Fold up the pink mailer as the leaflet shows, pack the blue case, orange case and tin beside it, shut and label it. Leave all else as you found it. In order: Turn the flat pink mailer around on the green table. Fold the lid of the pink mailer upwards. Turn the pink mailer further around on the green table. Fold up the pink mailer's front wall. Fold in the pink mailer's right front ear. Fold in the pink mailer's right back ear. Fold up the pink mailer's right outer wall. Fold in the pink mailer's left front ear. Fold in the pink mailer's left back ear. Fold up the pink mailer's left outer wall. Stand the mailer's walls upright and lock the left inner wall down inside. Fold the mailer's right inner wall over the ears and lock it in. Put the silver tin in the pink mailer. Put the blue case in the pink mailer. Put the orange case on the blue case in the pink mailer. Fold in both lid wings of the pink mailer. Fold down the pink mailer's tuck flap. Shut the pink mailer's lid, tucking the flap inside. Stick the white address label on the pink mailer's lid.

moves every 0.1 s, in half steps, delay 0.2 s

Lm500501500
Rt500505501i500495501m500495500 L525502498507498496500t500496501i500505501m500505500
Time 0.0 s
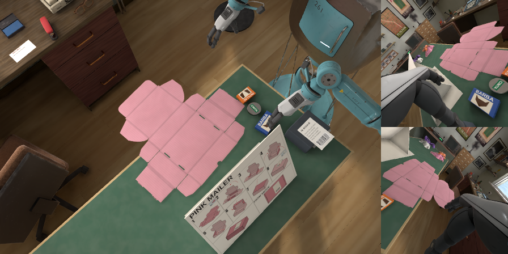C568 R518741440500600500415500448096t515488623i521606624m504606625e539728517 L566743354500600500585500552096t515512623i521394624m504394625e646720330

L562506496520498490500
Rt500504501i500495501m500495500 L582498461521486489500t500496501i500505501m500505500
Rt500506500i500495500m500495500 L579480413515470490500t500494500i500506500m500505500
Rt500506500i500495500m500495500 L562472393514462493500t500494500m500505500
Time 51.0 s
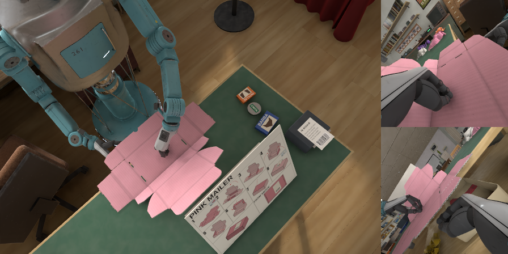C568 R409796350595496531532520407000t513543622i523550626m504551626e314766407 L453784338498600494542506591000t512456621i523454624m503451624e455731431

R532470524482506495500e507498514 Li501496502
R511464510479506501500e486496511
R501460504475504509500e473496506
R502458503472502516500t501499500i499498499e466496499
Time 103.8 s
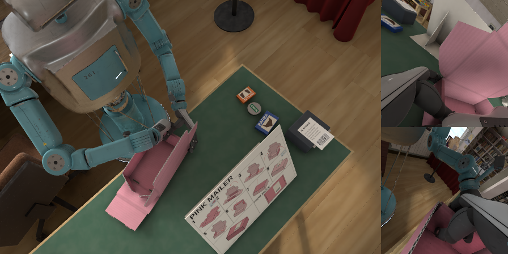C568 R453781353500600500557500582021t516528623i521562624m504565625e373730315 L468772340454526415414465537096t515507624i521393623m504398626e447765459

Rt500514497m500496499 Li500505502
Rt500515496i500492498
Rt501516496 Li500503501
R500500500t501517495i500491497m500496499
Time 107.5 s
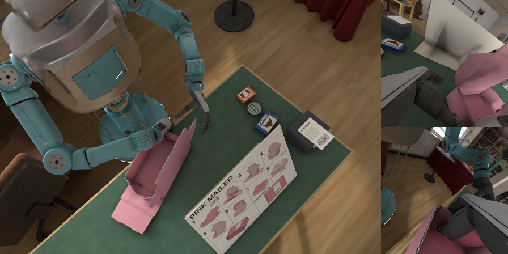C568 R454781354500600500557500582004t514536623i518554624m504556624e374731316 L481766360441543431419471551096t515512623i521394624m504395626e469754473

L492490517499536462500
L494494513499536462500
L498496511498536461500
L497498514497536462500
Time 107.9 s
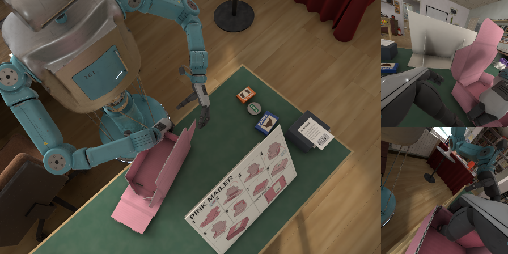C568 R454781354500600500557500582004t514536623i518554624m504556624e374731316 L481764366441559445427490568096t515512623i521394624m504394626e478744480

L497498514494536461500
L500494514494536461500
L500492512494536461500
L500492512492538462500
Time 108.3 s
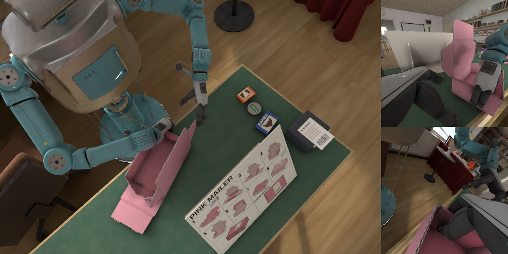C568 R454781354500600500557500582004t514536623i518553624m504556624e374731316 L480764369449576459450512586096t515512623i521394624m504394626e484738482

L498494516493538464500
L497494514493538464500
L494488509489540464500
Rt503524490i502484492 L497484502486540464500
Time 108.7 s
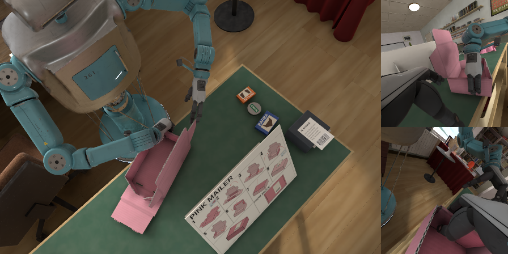C568 R454781354500600500557500582004t514536623i518553624m504556624e374731316 L481763372460585466476525594096t515512623i521394624m504394626e488732483

L504482495483538463500
L511482491480538465500
L511486491480538465500
L508490495484530472500
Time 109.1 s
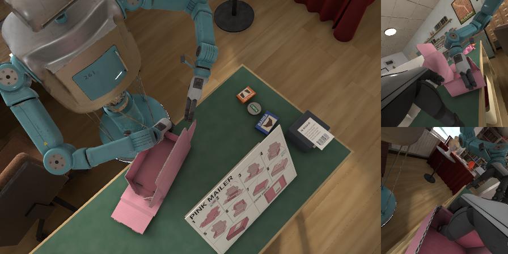C568 R454781354500600500557500582004t514536623i518553624m504556624e374731316 L481760373474591467510536593096t515512623i521394624m504394626e490730481

L505494497490516485500
hold
hold
hold
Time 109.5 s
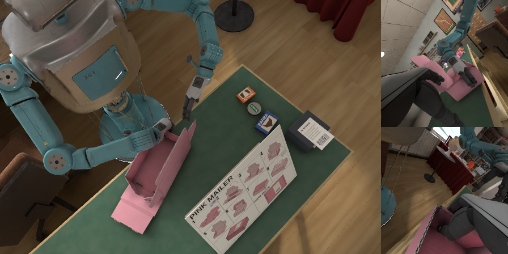C568 R454781354500600500557500582004t514536623i518553624m504556624e374731316 L483757371483590461536543583096t515512623i521394624m504394626e490731479

hold
L498502501
hold
L498500501
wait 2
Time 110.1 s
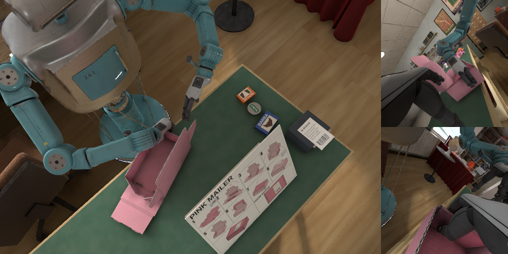C568 R454781354500600500557500582004t514536623i518553624m504556624e374731316 L483758371483591461536543583096t515512623i521394624m504394626e490731479

hold
Lt501500500i500499500
Lt520487503i501492497m500496499
Lt550458495i502480489m500483496
Lt558429477i504471481m500469489
Lt532413458i505468474m500466485
Lt494425457i503480482m500476486
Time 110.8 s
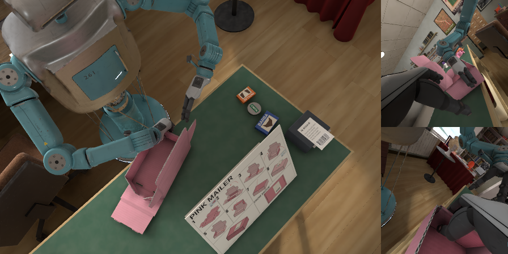C568 R454781354500600500557500582004t514536623i518553624m504556624e374731316 L483758371483591461536543583091t553487623i523382619m504382623e490731479

Lm500487489
Lt485481488m500493493
Lt493496500i501504504m500508506
Lt494507510i502511511m500558522
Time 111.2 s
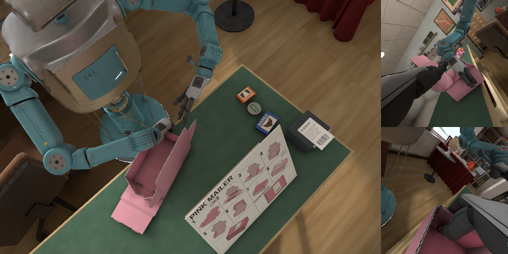C568 R454781354500600500557500582004t514536623i518553624m504556624e374731316 L483758371483591461536543583035t566405580i526358599m504352608e490731479

Lt487514515i502524518m501601497
Lt478519514i502525517m501592453
Lt479512507i501519511m498548439
Lt487509504i500510505m499510462
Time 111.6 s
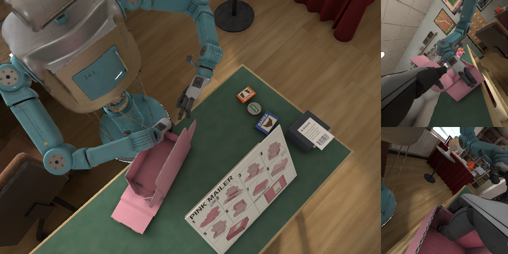C568 R454781354500600500557500582004t514536623i518553624m504556624e374731316 L483758371483591461536543583000t550410590i528375613m508434618e490731479

Lt494503501m501500488
Lt499503501m501500496
L495504492t500502500
L479518461497496502500
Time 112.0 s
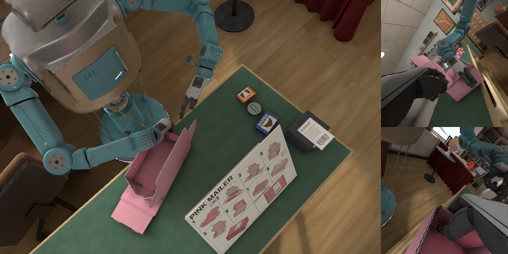C568 R454781354500600500557500582004t514536623i518553624m504556624e374731316 L483758371483591461536543583000t533420595i529389621m505460566e490731479

L462530427491494504500t500501499
L451536410489494505500
L450536408489494505500
L451538410489492505500
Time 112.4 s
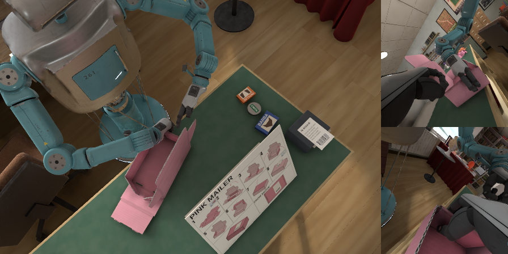C568 R454781354500600500557500582004t514536623i518553624m504556624e374731316 L479761364483589458533545583000t533422595i529390621m506460564e488737473

L455538420488494503500
L473536451491496501500
L491532482
L499528498
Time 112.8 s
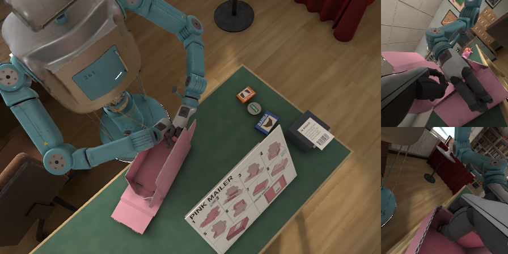C568 R454781354500600500557500582004t514536623i518553624m504556624e374731316 L468769345482585450528553580000t533422594i529390621m506460564e482747458

L501522502
L501518502
L500520500t500502503
L500520500
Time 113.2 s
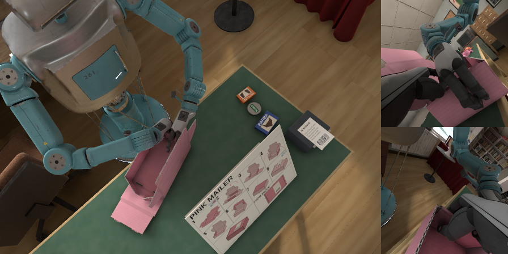C568 R454781354500600500557500582004t514535623i518553624m504556624e374731316 L467774343482584448528555579000t533420591i529390621m506460564e479749457

Lt499504506
Rt504524490i501485493m501491495
hold
Lt499506508
Rt503519494i503487495m500493497 L499520498t499507508
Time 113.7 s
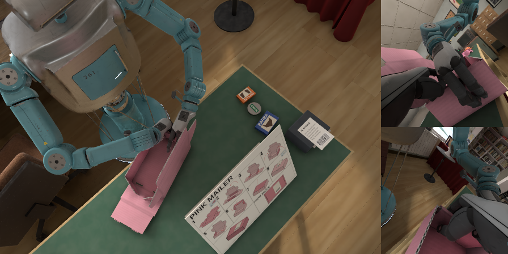C568 R454781354500600500557500582004t514535623i517553623m504556623e374731316 L467774343482584448527555579000t533417589i529390621m506460564e479750457

Rt503515495i504490496m500495498 L498526497t499508509
Rt503512497i503493498m500497499 L498532497t499508509
Rt502510497i501496499m501498499 L498536497t499509510
Rt501509497i500498499 L498540497
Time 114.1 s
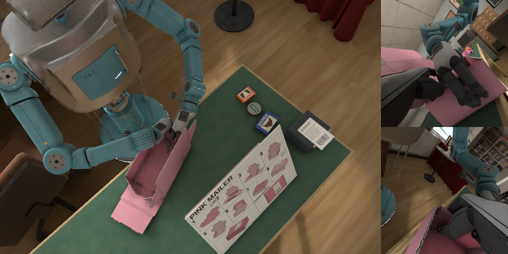C568 R454781354500600500557500582005t514534624i521553624m503556624e374731316 L467775343482583448527555579000t533417590i529390621m506460564e479750457

Rt501508497i500499499m501499499 L497544495t499513513
Rt501507498 L497546495t499514514
Rt502508498i500497499m500497499 L497550495t498515514m499500500
L497552495t498513514
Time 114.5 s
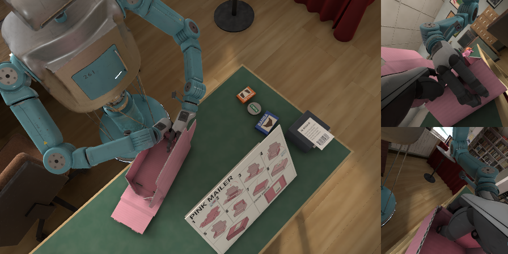C568 R454781354500600500557500582006t514534624i521554624m504556624e374731316 L467775343482583447527556578000t533417589i529390621m506459563e478750457

Rm500497500 L497554495t498514514
R502502496t503508498i499498500 L502504496500500500500m500501501
Lt498515516m500502501
Lt499516516
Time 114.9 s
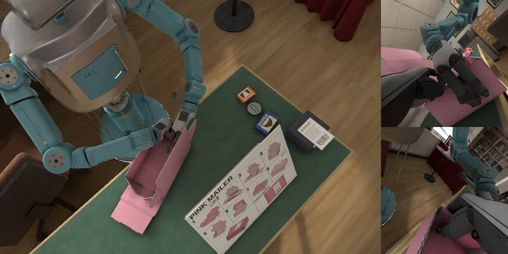C568 R454781354500600500557500582006t513533624i522553624m504556624e374731316 L467775343481583447527556578000t532417588i529390621m505459563e478750456

R501502497i500497499 Lt499514513m501500500
Lt499513511
Lm500499500
Rt503516495i499491497m500494497 L504516502t499511509
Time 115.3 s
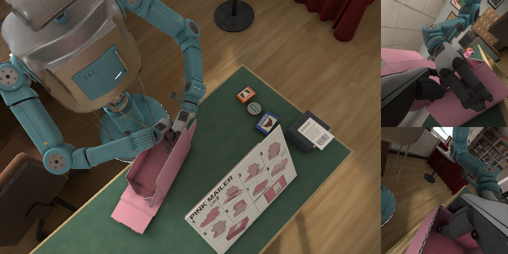C568 R454781354500600500557500582006t514534624i521554625m504556625e374731316 L467773342481582447527557578000t532424597i529390621m505460564e479750456

Rt505526489i499485493m500491495 L504512502t499510508
R502502496500502500500t505527488i498484492m501490495 L504510502502502499500t500509507
R507502496500506500500t505528488i498484492m501489495 L506512498502506499500
R512502497500510500500i499483492 L509514496500510500500
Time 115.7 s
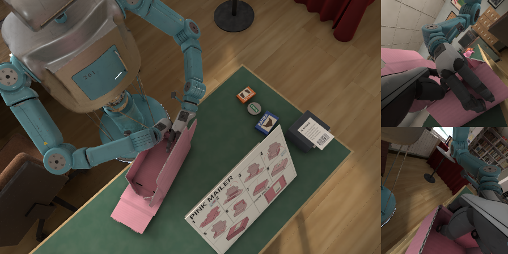C568 R454781354500600500557499582004t515535624i522553625m504556624e374731316 L467773342481583447527556578000t532426598i529390621m505460564e479750456

R520502494500514500500 L514514493500514500500
R526502493499518498500i498485493 L520514490500518500500t499507505
R532502491499522498500 L522514486500522500500t498506505
R531502489500526500500 L521514484499524498500
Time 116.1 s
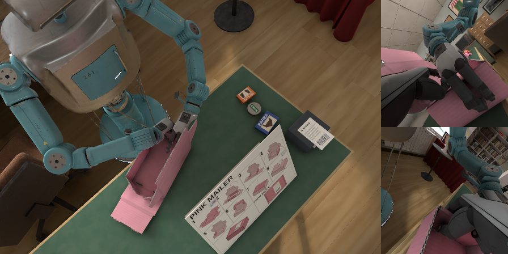C568 R455781354500600501561500579004t515535624i522552624m504555624e374731316 L468773341478583449531556577000t534426598i529390621m505460564e480749454

R531502489500526500500 L520514482499526498500t498505505
R530502490500524500500 L518514484500524500500
R527502490500520500500 L515512486500520500500t499504504
R524502489499516498500t507529487i497487494 L511512488500514500500
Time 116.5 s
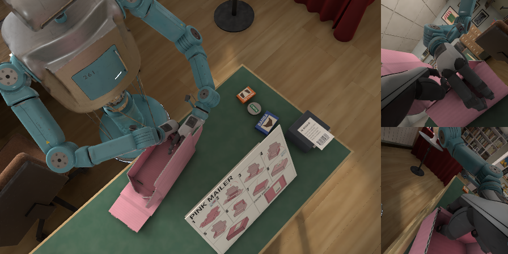C568 R460781353500600500573500568004t514535624i522552624m504556624e376731317 L471773338470583453543556571000t533426598i529390621m505460564e481747445

R520502490499512498500 L509512492500512500500t499503503
R515502490499510498500 Lt500502502
Ri502485493 L503510498
Lt500501501
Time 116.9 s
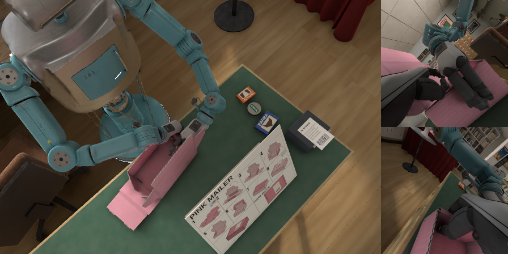C568 R463781352500600500580500560004t513534624i518552624m505556624e377731318 L473773336465583456551556565000t532426598i529390621m505460564e481744436

Lt501501501
L501508502t501500500
Lt501500500
Rt506521493i502488495m500492497 L502508503500498500500t501500500
R505500492t502506498i501497499m500498499 L508516512502484496500t501500500
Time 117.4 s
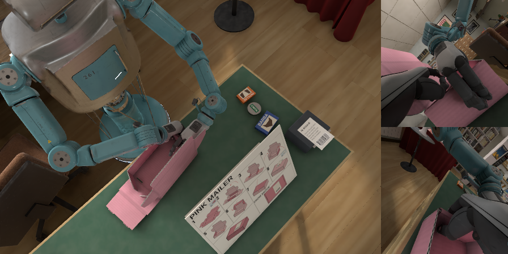C568 R464781352500600500581500558004t513534624i517551624m504556624e377731318 L473773335464583457552556565000t532424596i529390621m505460564e481744436

Rt500499500i499501500m500501500 L510520520504472495500
R505498492t500499500i499501500m500501500 L506518517503478498500
R503490493t500498500i499501500m500501500
R503460493t500498500i499501500m500502500 L501514504t501505505
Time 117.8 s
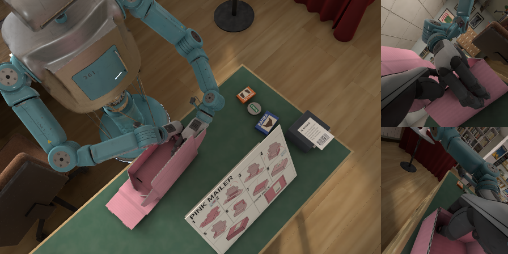C568 R464781352500600500581500558007t513533624i518553625m504557625e377731318 L475774337470584455546554570000t532419592i529390621m505460564e481746441

R502428496t500495500i500507499m500505499 Lt501506506
R502410499t501490500i501515500m500510499
R493416497501500502500t502486500i502519499m500513499 L501506504t501507507
R465442487503502505500t502484500i503519500m500515500e479470471 L501480504m500501500
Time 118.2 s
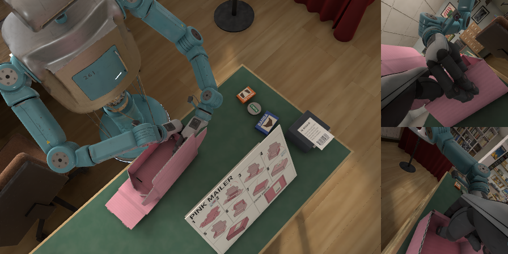C568 R465776351500600500582500558013t513531624i516557625m504561626e378728316 L475775337472584454543554573000t532419591i529390621m505459564e482746443

R440464470506508506500t501490500i503512500m500512500 L503458505501500497500t501508508
R434478438505522504500m500507501 L518464510507496493500t501503503e529472512
R442482411504536502500i501502501 L524490511517496489500t500498498
R448486402504542499500 L502506499523500487500t499496496m500499500
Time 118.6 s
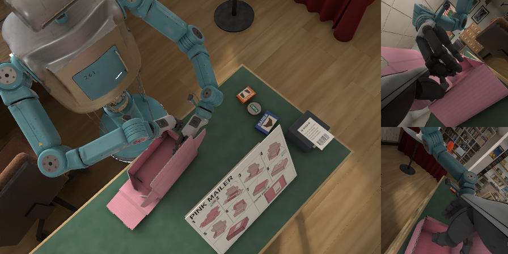C568 R460761349499600501582501557047t515515624i519578624m504577625e373722310 L475772338472585455543553573000t533424596i529390621m505460564e483745444

R449488411505544497500 L469508482526504488500
R448490420503544498500i501500500 L454506473528504489500
R449494426502544499500 L456506473532502486500
R454500430501544497500 L465508475532498484500
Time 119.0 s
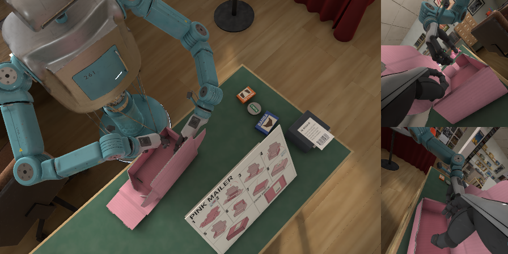C568 R447757330500600505595498530054t515512624i520582625m504581626e355721304 L476770338480592467547538580000t533423595i529390621m505460564e488739441

R457508430501544497500 L471512478533494481500
R460512431499546498500 L472520483533490481500
R462514434497546499500 L475530488533488481500
R465514435496546498500 L476536492528488481500
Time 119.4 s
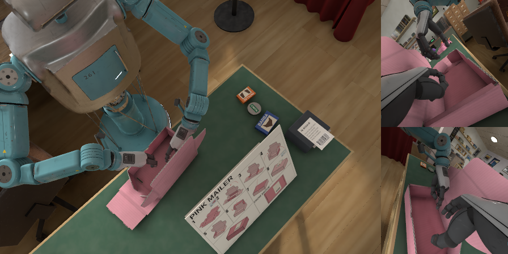C568 R437756315504600506600496498054t515512624i521581625m504581626e340720302 L468772334491599490549513586000t532422595i529390621m505459564e488734429

R465516432496546498500 L478538495521488484500
R469520434494544499500e472498504 L486536497512494492500
R476532441493540500500 L496534501
R490562466493530504500 L500530500500500500500
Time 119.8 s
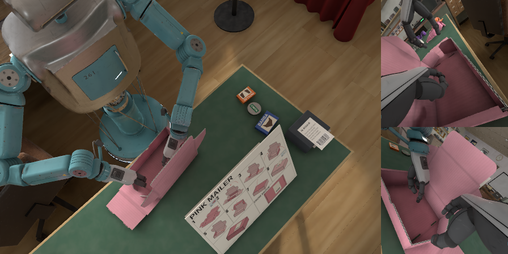C568 R429759301507600502594495465054t515512624i521582625m504581626e331720304 L464779333504599510541489590000t532422595i529390621m505459564e484732419

R501580494496520505500 L500528500
R516560521497510502500 L501526502
R527530535
R536526544501500502500i501507501
